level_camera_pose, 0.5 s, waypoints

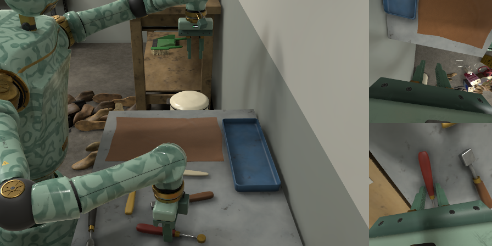R -34 691 599, 0 100 0, 16 0 99, 26. L 37 486 1187, 0 100 -1, -100 0 1, 27. Base. Camera 704, 0 54 84, 100 0 0
R491673400500600500516500599026 L509621547500600499400500501027 B500500500

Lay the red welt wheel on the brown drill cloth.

R491670400500600500516500599001
